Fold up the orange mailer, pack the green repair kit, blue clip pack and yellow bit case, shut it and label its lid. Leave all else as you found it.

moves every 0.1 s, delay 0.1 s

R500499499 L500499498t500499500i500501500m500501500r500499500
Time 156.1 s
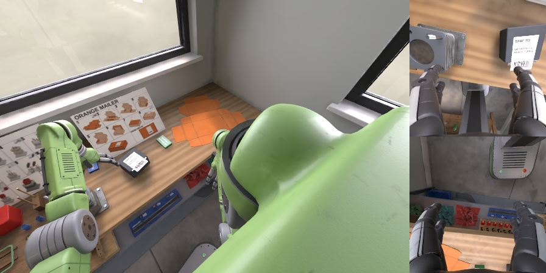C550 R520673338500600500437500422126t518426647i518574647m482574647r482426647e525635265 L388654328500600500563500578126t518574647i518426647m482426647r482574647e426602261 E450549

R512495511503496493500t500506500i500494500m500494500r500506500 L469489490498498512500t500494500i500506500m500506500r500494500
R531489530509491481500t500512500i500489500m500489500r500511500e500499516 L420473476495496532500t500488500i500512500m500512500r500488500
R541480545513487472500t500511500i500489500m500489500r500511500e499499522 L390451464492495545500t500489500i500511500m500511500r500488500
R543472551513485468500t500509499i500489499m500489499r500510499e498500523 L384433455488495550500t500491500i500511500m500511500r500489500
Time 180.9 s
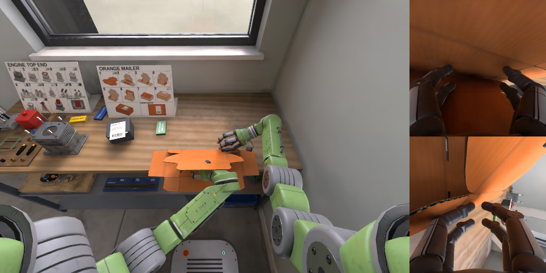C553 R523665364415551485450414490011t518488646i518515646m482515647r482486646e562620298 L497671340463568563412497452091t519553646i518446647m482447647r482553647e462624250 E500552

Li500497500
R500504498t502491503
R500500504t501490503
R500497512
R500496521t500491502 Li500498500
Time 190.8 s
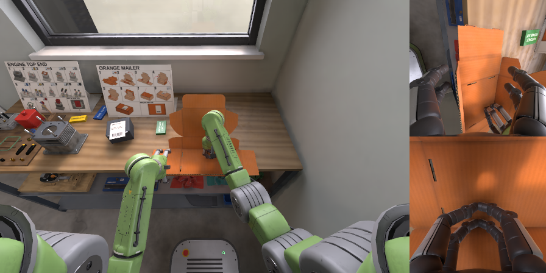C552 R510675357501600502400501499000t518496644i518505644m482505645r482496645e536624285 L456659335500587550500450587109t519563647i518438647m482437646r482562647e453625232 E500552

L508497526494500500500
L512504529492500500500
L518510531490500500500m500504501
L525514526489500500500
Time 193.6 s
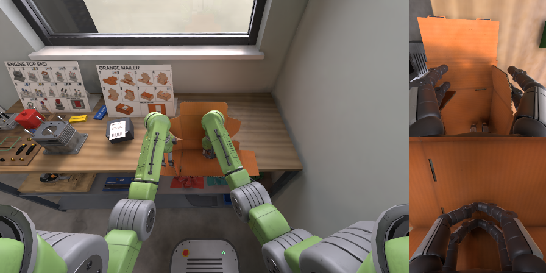C552 R510675357501600502400501499000t518496644i518505644m482505645r482496645e536624284 L458667353500599513501487599109t519563647i518438647m482437647r482565646e455618269 E500552

L526490494497501498500t500497500i500501500m500503500r500498501
L531497500496501496500t500495500i500504500m500505500
L533504501495502494500m500505500
L531512501495502494500i500504499m500505500r500502499
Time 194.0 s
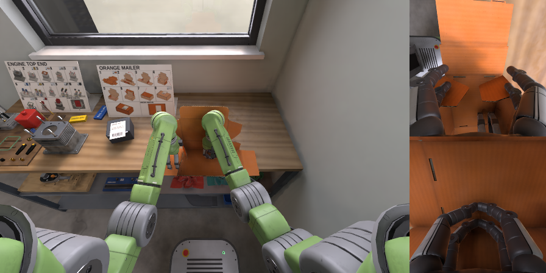C552 R511675357502600502400502498000t518496644i518505644m482505645r482496645e537624284 L468664348502600508499492600105t519560647i518439647m482440646r482562647e457615268 E500552

L526518501496501495500t500499500i500504499m500505500
L519517500497500497500t500499500i500504500m500505500
L512513499499500498500t500498500i500505500m500505500
L505507500t500497500i500506500m500505500
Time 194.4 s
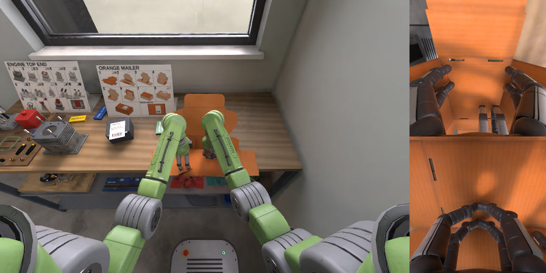C553 R510675357501600502400501498000t518496644i518505644m482505645r482496645e536624284 L480671349509600502500498600096t519557647i518445646m482447646r482563646e459616272 E500552

Lt500497500i500505500m500505500
L500501500t500497500i500505500m500505500
Lt500497500i500506500m500505500
Lm500505500
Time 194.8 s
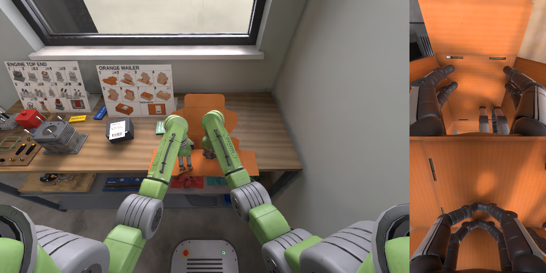C552 R510675357501600502400501498000t518496644i518505644m482505645r482496645e536624284 L480672349510599502500498600087t518554647i518450646m482453646r482564646e459616272 E500552

L498500500t500497500i500505500m500505500
L486499500501500502500t500497500i500505500m500505500
L472498500502500505500t500497500i500505500m500505500
L464495499505500507500t500497500i500505500m500505500
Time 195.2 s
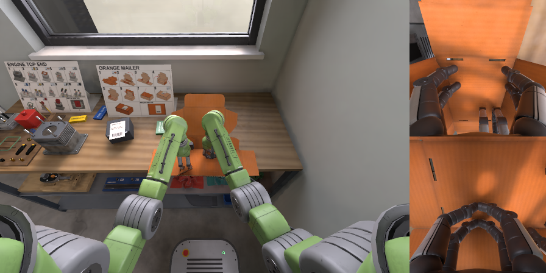C552 R510675357501600502400501498000t518496644i518505644m482505645r482496645e536624284 L476672349508600503500497600076t518550647i518457646m482460646r482564646e458617271 E500552

L463489499509500507500t500497500i500505500m500505500
L467472498516499504500t500497500i500505500m500505500
L474459497521499502500t500497500i500505500m500505500
L485470497514500501500t500497500i500505500m500505500
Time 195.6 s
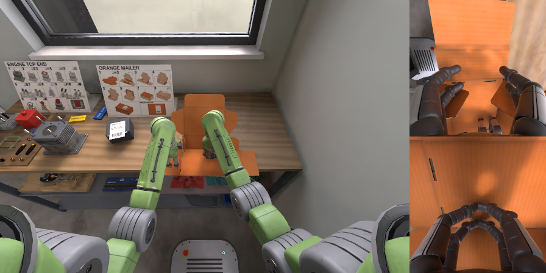C553 R510675357501600502400501498000t518496644i518505644m482505645r482496645e536624284 L463666348501599517500483599068t518547647i518462646m482465646r482564646e455619262 E500552

L495489499505500501500t500497500i500505500m500505500
Lt500496500i500505500m500505500
Lt500495500i500505500m500505500
Lt500495500i500505500m500505500
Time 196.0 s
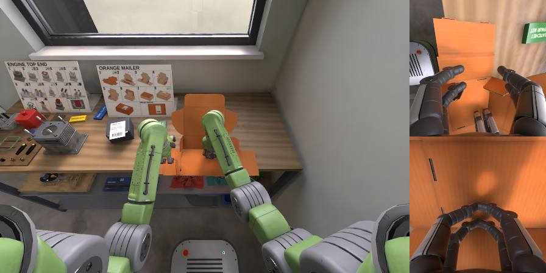C552 R510675357501600502400501498000t518496644i518505644m482505645r482496645e536624285 L459658348500595530501470595059t518543647i518468646m482471647r482564646e454619256 E500552

Lt500495500i500505500m500505500
Lt500495500i500505500m500505500
Lt500495500i500505500m500505500
Lt500495500i500505500m500505500
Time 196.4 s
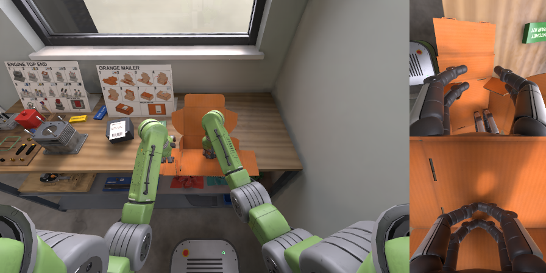C552 R510675357501600502400501498000t518496644i518505644m482505645r482496645e536624285 L459658348499595530501470595046t518536647i518474646m482477647r482564646e454619256 E500552

Lt500495500i500505500m500505500
Lt500495500i500505500m500505500
Lt500495500i500505500m500505500
Lt500495500i500505500m500505500
